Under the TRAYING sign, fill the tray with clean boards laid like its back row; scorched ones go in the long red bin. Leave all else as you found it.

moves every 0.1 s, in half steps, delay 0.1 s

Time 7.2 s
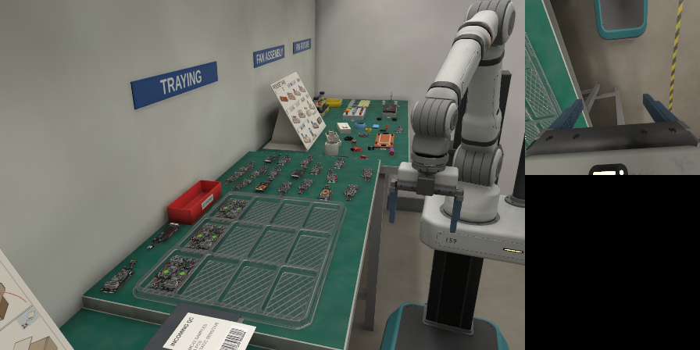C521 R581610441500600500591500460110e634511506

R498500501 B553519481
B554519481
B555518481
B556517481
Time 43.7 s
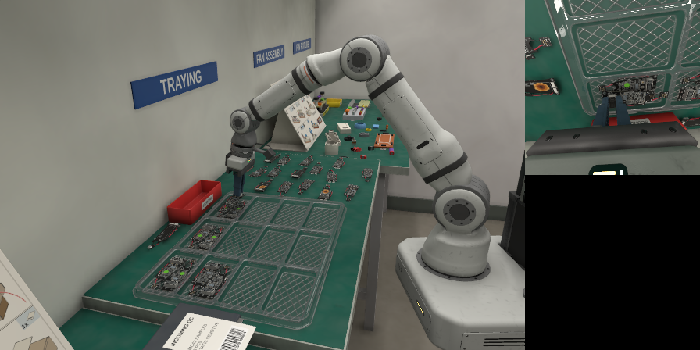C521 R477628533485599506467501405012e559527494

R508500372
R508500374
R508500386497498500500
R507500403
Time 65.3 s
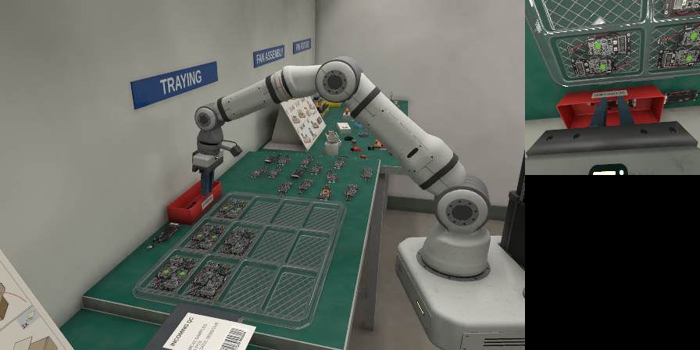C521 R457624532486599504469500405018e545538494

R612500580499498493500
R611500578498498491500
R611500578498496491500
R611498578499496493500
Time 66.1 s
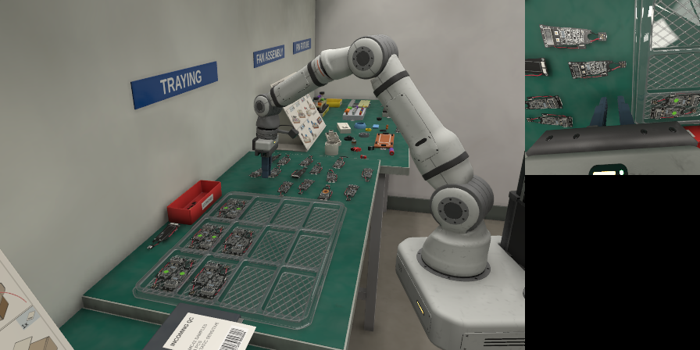C521 R504625566496600501473500404018e569527508

R578518554499498493500
R556524541500498494500
R533530524500498494500
R516524512
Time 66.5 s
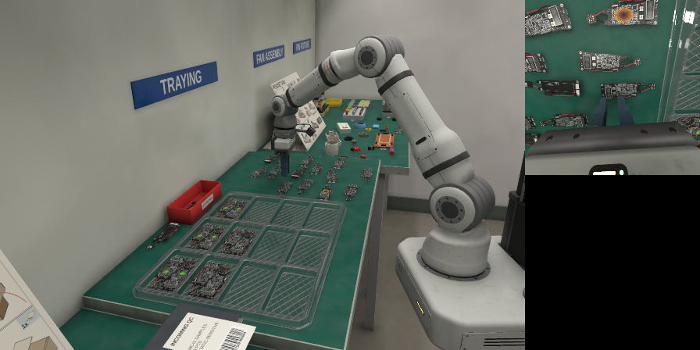C521 R516628575499600500474500403018e572528512

R505514503
hold
hold
R500500500
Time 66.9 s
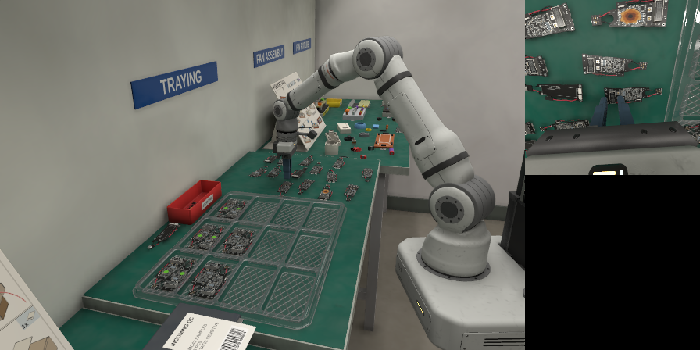C521 R517631575500600500474500403018e572529513

R500502500500500500506
R500512500
R499524501500498500500
R499528501
R500524500
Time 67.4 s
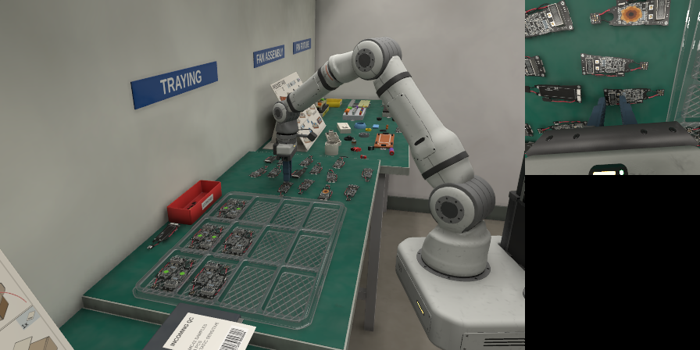C521 R517633575500600500475500403024e571530514

R500514500
hold
hold
hold
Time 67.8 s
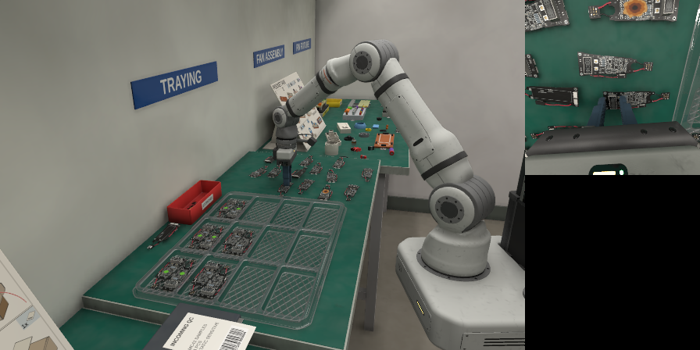C521 R517637576500600500475500403024e570531515

R500498500500500500484
hold
hold
hold
hold
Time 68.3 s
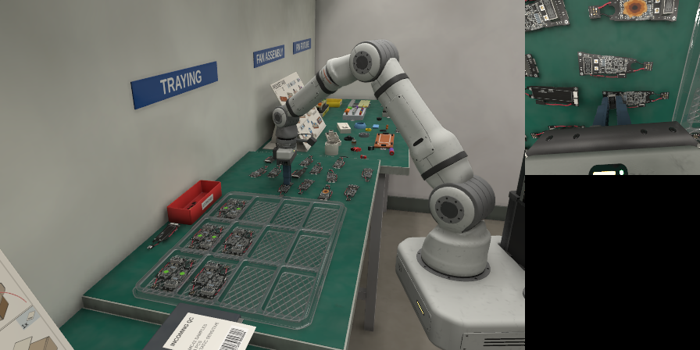C521 R517637576500600500475500403012e570531515

hold
R501496499
R501480499
R499462496
R486458475
R472466450
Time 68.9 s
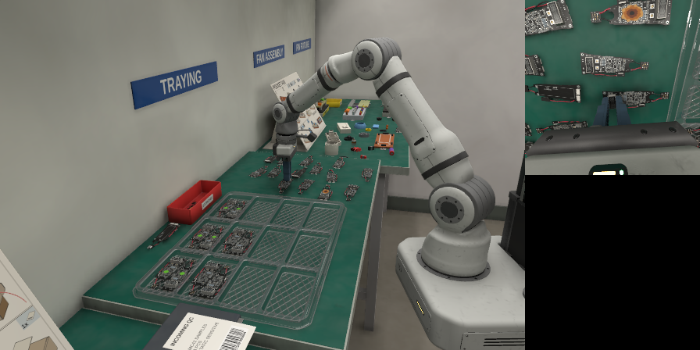C521 R517632575500600500475500403012e571529514

R460480428500502500500
R455490420
R455498417499504501500
R452500417499504501500
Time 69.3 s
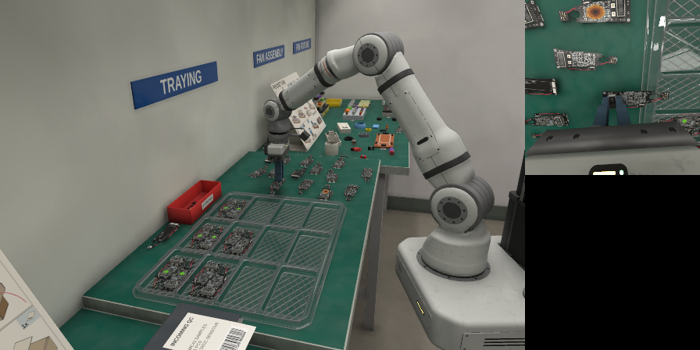C521 R509628561500600501474501403012e570526506

R455500417499506499500
R455500417
R458502420500504500500
R461502430
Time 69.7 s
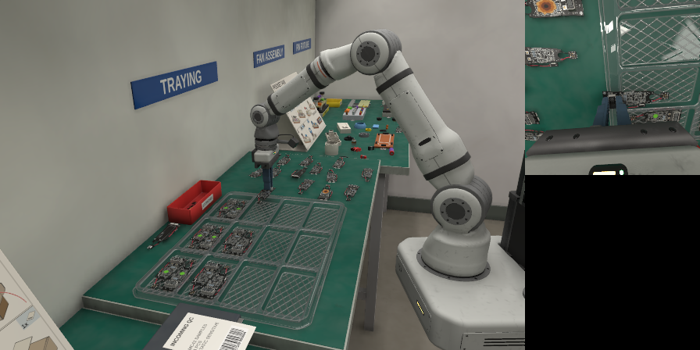C521 R500628544501600500471500404012e567524499

R469504445499502501500
R478504461499502501500
R490504480
R496500493
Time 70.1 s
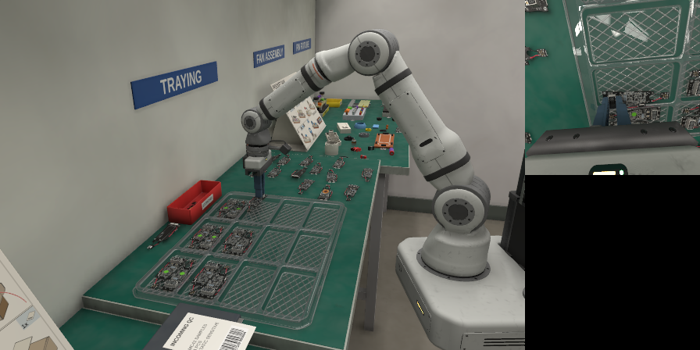C521 R494629533500600500469500405012e564524494

hold
hold
R501516501
R500530503
R500536503
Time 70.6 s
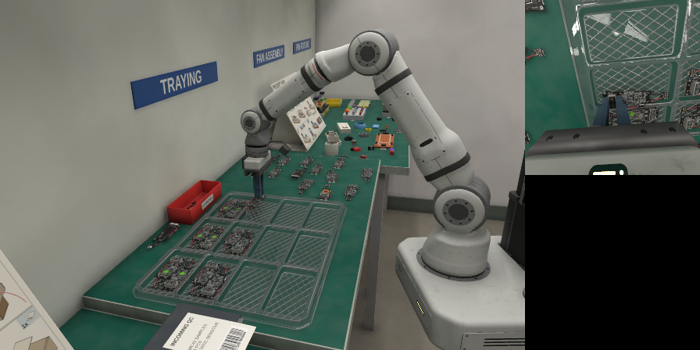C521 R494630533500600500469500405012e564524494

R500530500
R501518499
hold
hold
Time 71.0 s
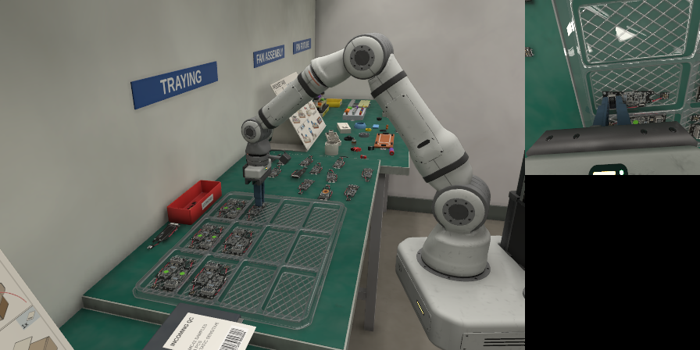C521 R494636533500600500469500405012e561526495

R500500500500500500513
hold
hold
hold
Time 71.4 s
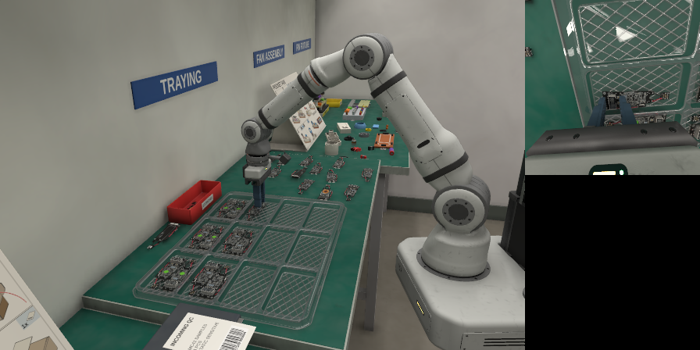C521 R494636533500600500469500405025e561526495

R499490501
R500474503
R499462517
R498460545
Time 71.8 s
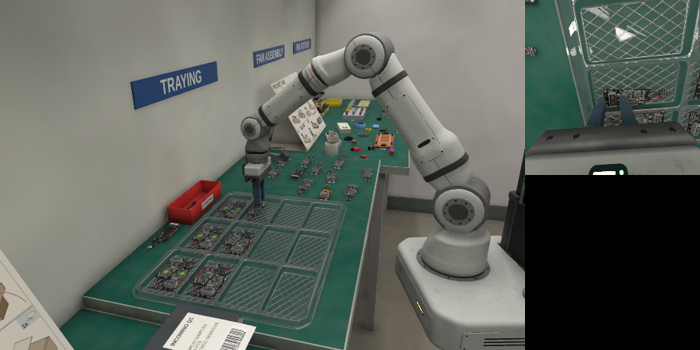C521 R494632534500600500469500405025e563525495

R494472578500502500500
R493488603500506500500
R494496616500506500500
R492500620500506500500
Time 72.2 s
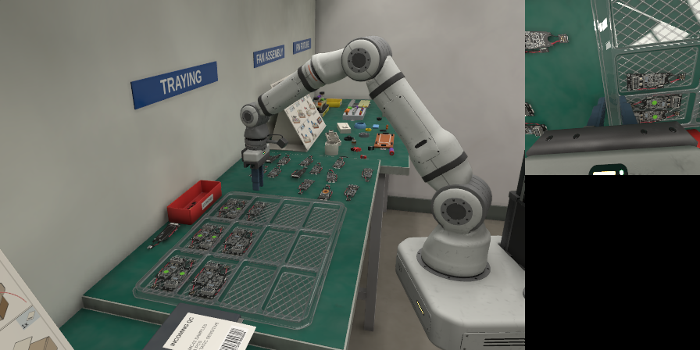C521 R492628550500600500467500406025e562528500

R492500620500508500500
R492500620501508499500
R492500620501508499500
R492502620501506501500
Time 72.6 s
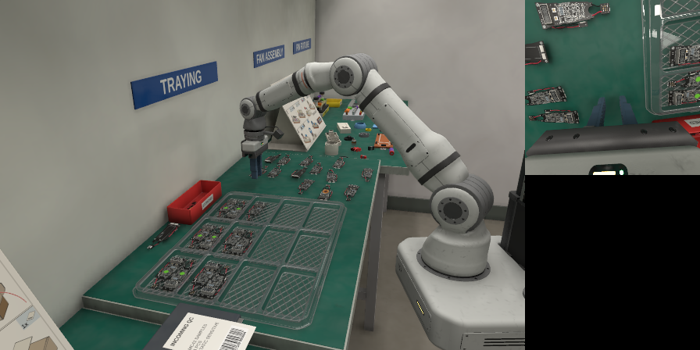C521 R491628574500600500462500407025e557539514

R494504610501506501500
R495506596500506500500
R495508575500506500500
R494512554
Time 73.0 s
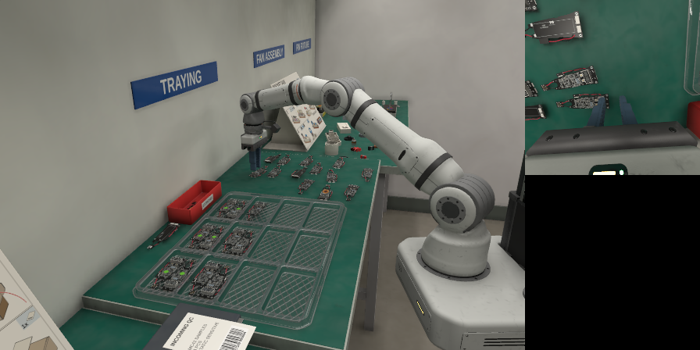C521 R490629596500600499458499409025e553555528

R497510532503502500500
hold
hold
hold
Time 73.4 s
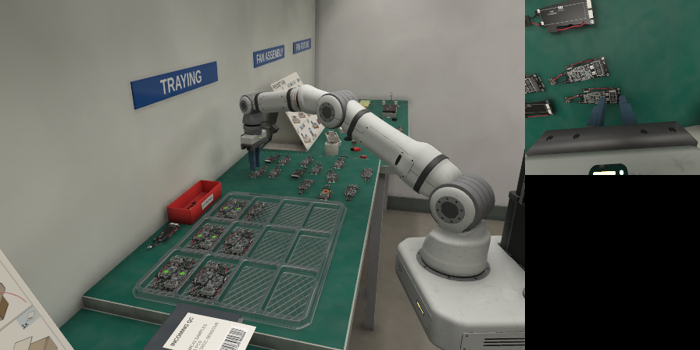C521 R489631601500600500457500410025e552565533

R500500500
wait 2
R500512500
R497524500
R497530500
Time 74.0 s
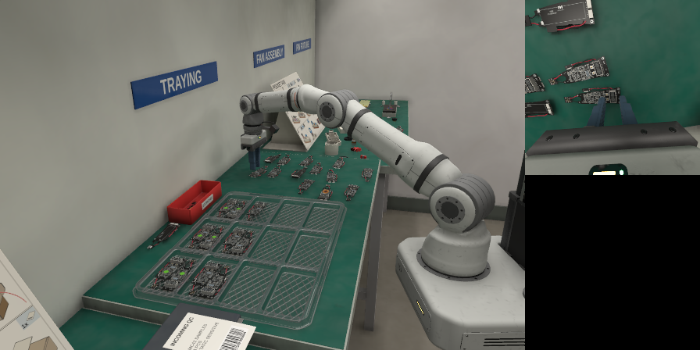C521 R489632601500600500457500410025e552564533

R499524499
R501514499
hold
hold
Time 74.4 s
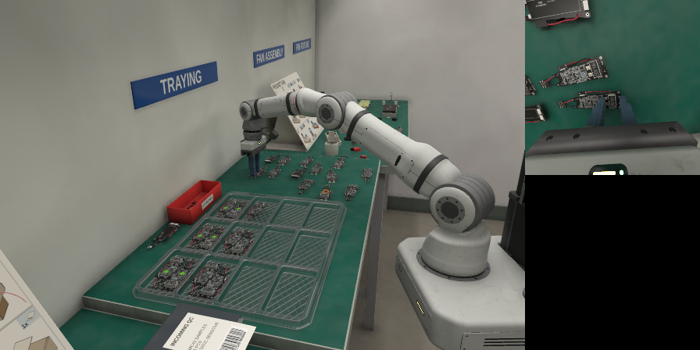C521 R489637601500600500457500410025e551566533

hold
R500500500500502500484
hold
hold
hold
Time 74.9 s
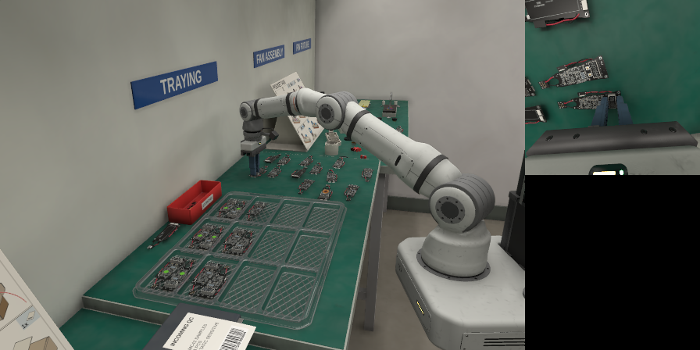C521 R489637601500600500456500410012e551566533

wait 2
R501488501500500500497
R501468501499500501497
R501456486499498501497
R502460455500498500497
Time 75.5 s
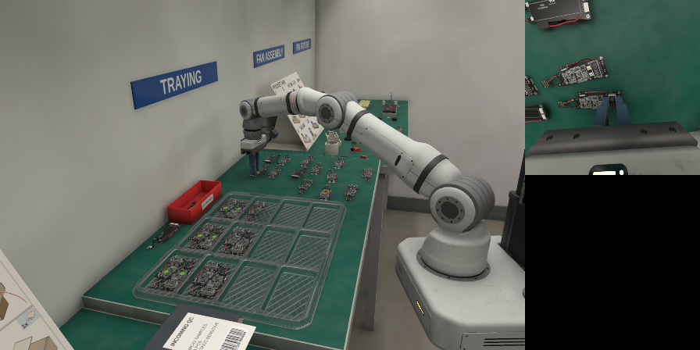C521 R489634601500600500456500410012e551565533

R504474421500498500497
R508484398500498500497
R509494387500496500497
R508498380500494500497
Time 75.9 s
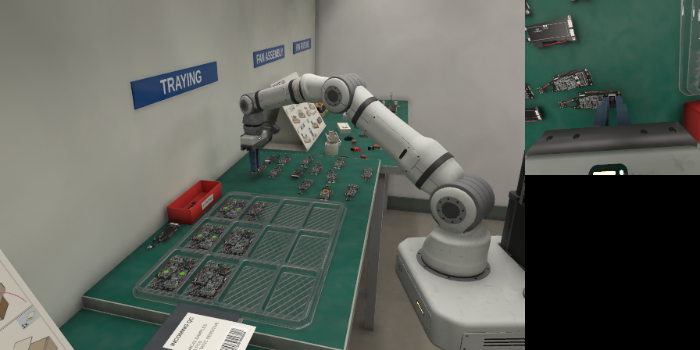C521 R490628588500600500457500409012e554550524

R507500379500494500497
R508500380500494500497
R509498382499494499497
R509498382499494499497
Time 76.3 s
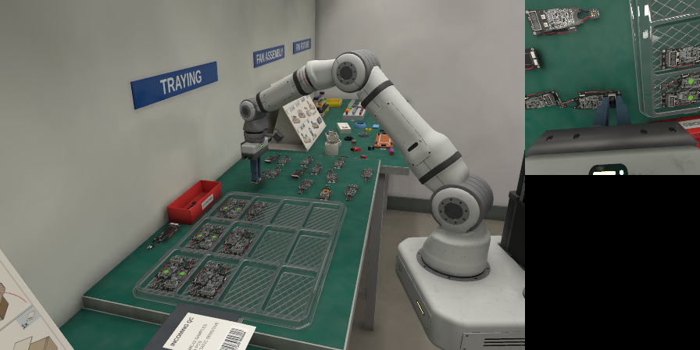C521 R491628564499600501461500408012e559535509

R509498382499496499497
R509500382500496500497
R509500382500494500497
R508500383497494500497
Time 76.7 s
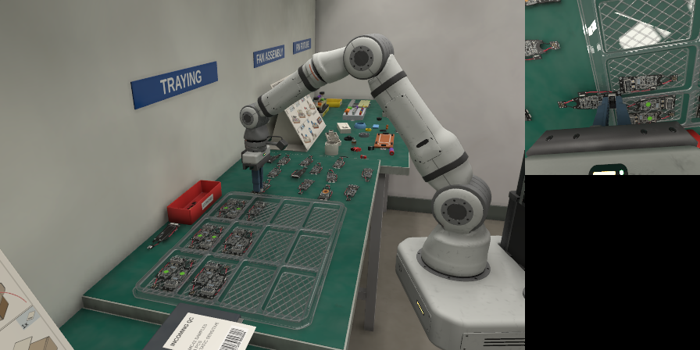C521 R493628537500600501465501406012e564524493

R506500390497494500497
R505500404499496499497
R507502424500496500497
R504504445500498500497
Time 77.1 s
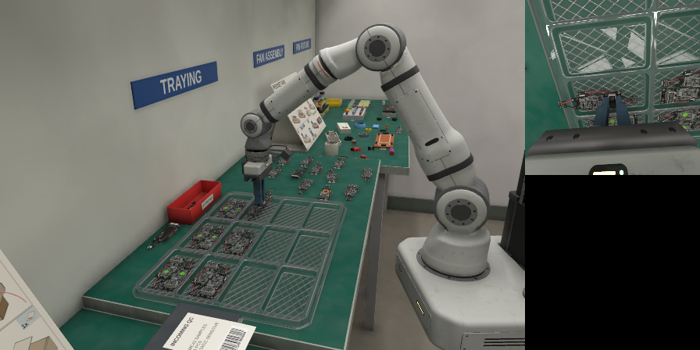C521 R494628518500600500468500405012e567520486

R502504466499498501497
R499502484499498501497
R500500497499500499497
R501500501499500499505
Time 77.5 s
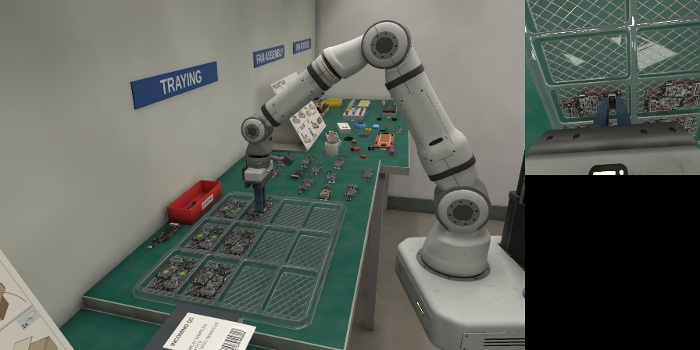C521 R495629510499600500470500405012e568519482

hold
hold
R499514499
R499528499
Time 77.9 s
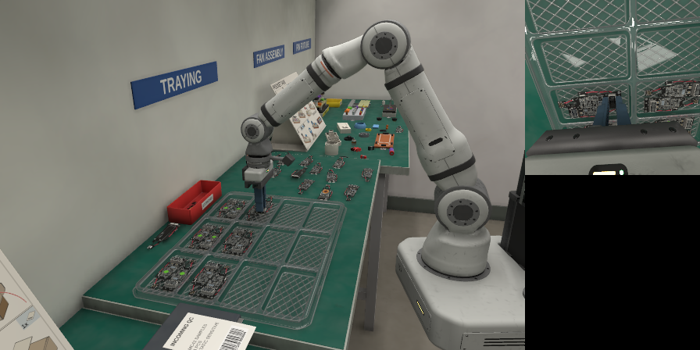C521 R495629510500600499470499405012e568519483

R499534499
R500528500
R500518500
hold
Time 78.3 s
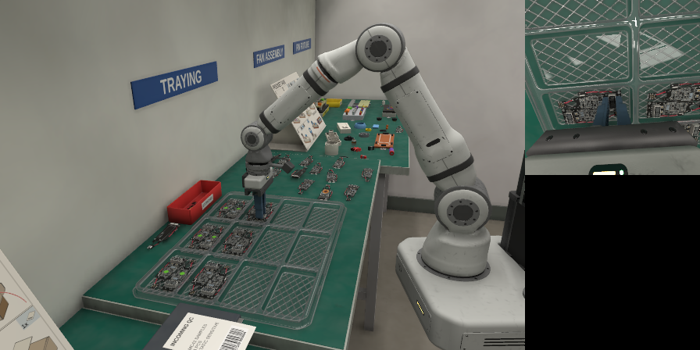C521 R495635509500600499470500405012e565521484

hold
hold
R500498500500500500513
hold
hold
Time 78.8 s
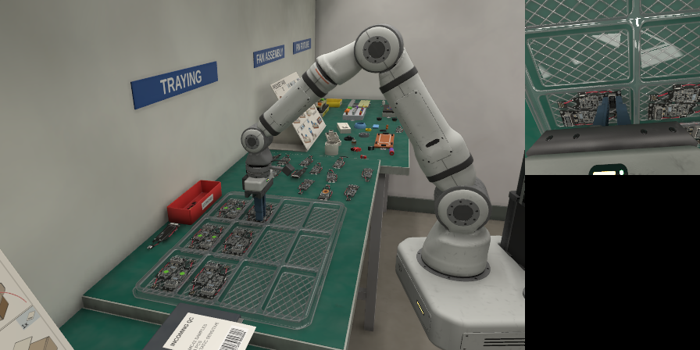C521 R495636509500600499470500405013e564521484

hold
hold
hold
R501490501
R503474503
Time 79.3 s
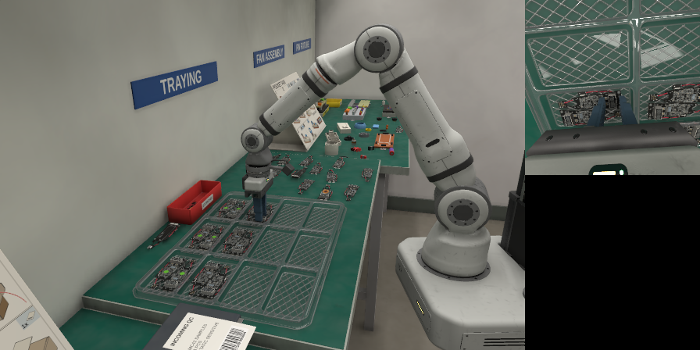C521 R495636509500600500470500405025e564521484

R510464518501500501500
R525464540
R542476567500502500500
R553486589
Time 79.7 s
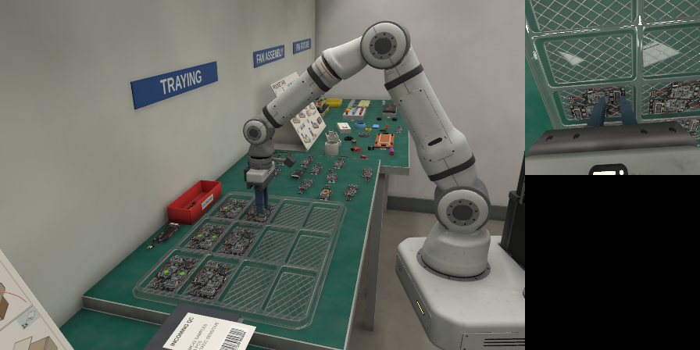C521 R497630513499600500470500405025e568519484

R560496600
R561498604500502500500
R562500605501504499500
R562500605501504499500
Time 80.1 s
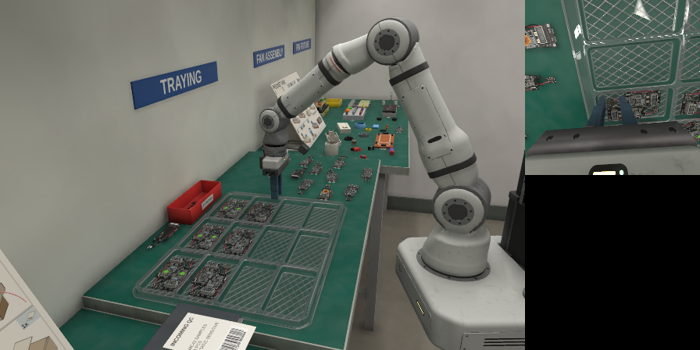C521 R508628532499600499468499405025e574518491

R561500604501504499500
R562500602500504500500
R562500602
R561502604500502500500
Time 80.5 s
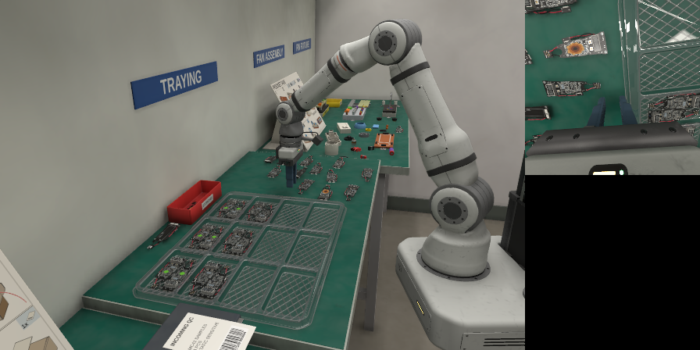C521 R521628553500600500466499406025e578519499

R557504597501504499500
R549506585
R539508564
R527512545
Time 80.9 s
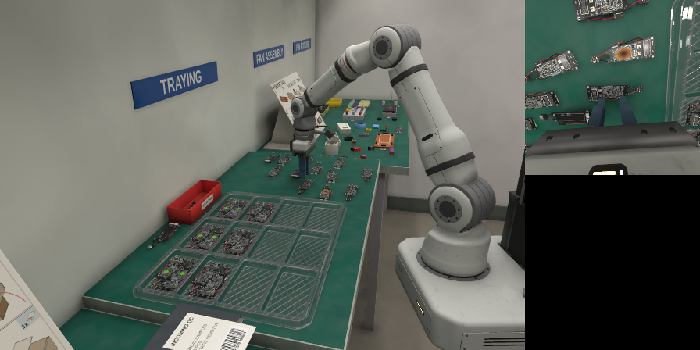C521 R532629573500600499464499407025e580522509

R516512526
R505506512501502501500
hold
hold
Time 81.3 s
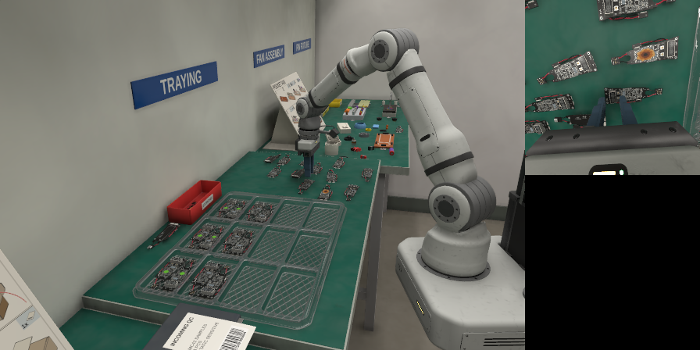C521 R536631579500600500463500407025e581524513

hold
hold
R500500497
hold
hold
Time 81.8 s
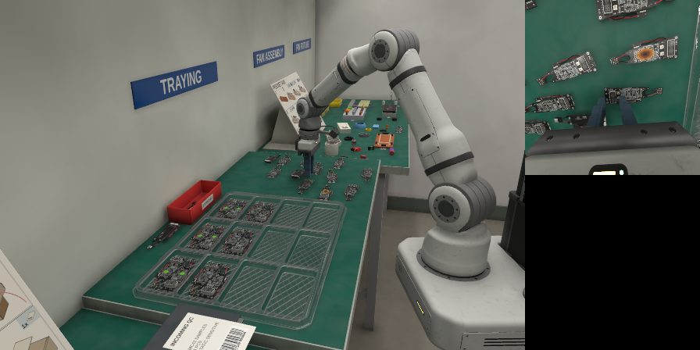C521 R536631579499600500463500407025e581524513

hold
R499512501500498500500
R499524501
R499532501
R499526501
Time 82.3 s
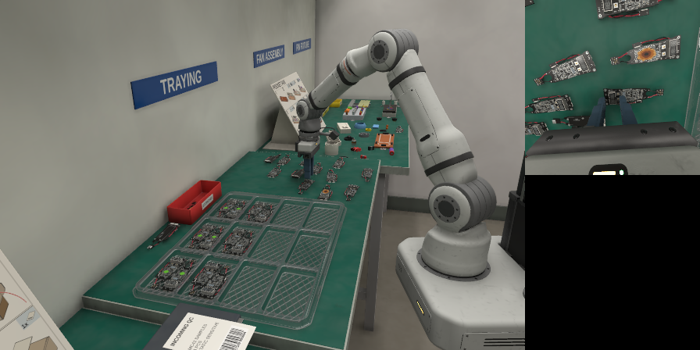C521 R536633579499600500464500407025e580525514

R500514500
hold
hold
hold
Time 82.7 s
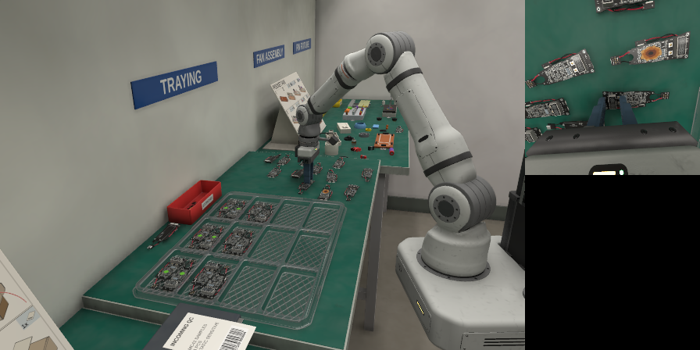C521 R536637579499600500464500407025e580526515

R500500500500498500484
hold
hold
hold
hold
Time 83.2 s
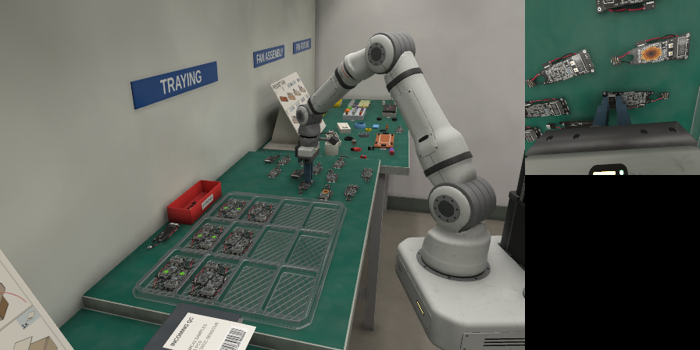C521 R536637579499600500464500407012e580526515

hold
R500488500500500500497
R500470500499500499497
R495458486500500500497
R485460460500500500505
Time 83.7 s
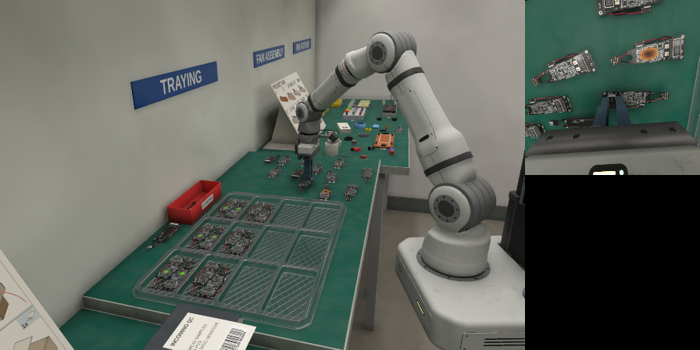C521 R535632579500600500465500407012e581525513

R474472426
R466486399
R460496380500498500500
R456500370
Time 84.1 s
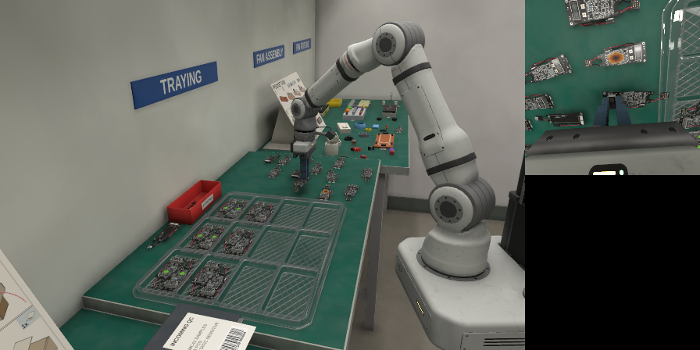C521 R530628563500600500465500406012e581520505

R455500369
R455500369
R455500366499498499500
R455500366
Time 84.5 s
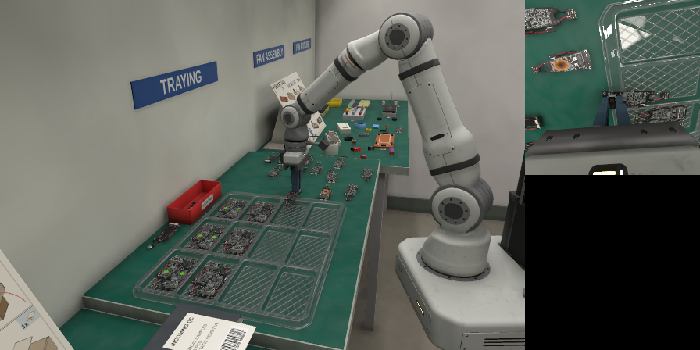C521 R521628537500600501465501406012e581515492

R455500366
R453500367499498501500
R453498367
R453500367
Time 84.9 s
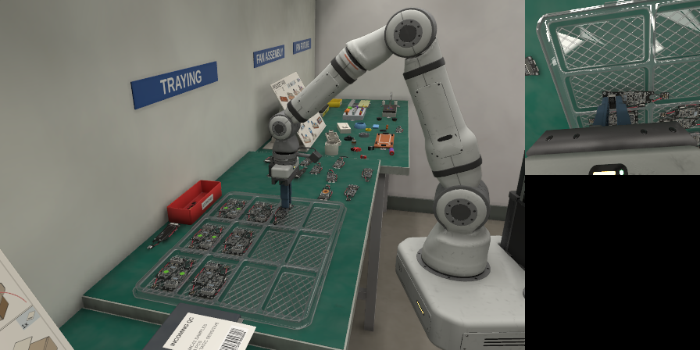C521 R512628510500600501467501406012e580513481

R453500367
R453500367497498500500
R452500366
R452500366
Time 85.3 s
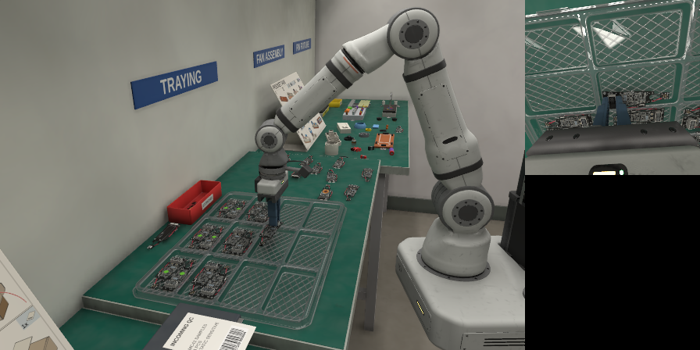C521 R502628480500600500468501405012e576514470

R453500370499498501500
R456500376
R461500390
R464502406
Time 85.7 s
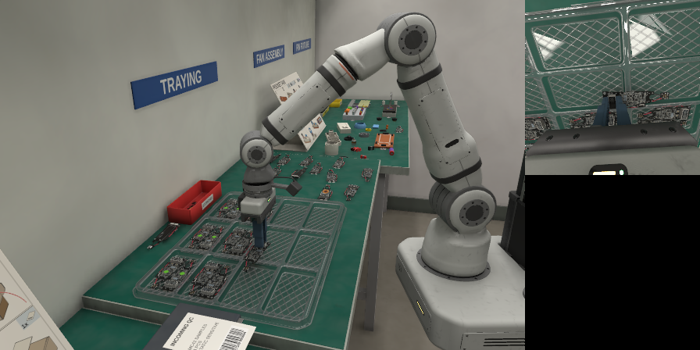C521 R494628457500600500469500405012e571516464

R473504428500498500500
R482506447
R489504467
hold
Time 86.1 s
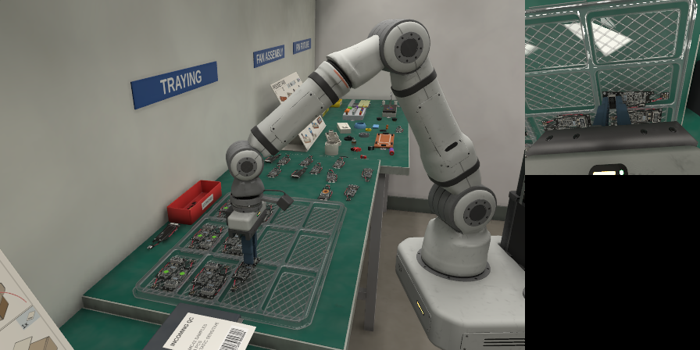C521 R489629443500600501469501405012e566519458

R497500497
hold
hold
R498506504
R498514507
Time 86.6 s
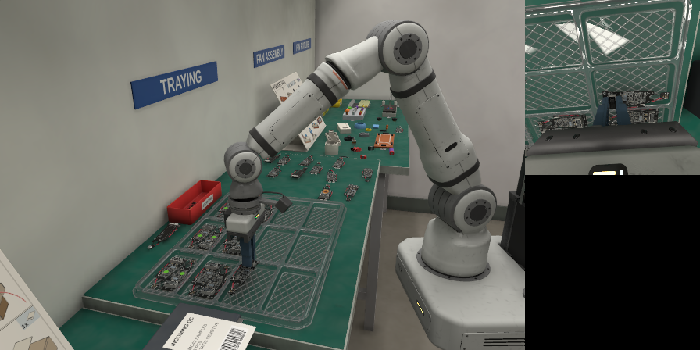C521 R489630442500600500469500405012e565519457

R498522504
R500524500
R500524500
R500520500
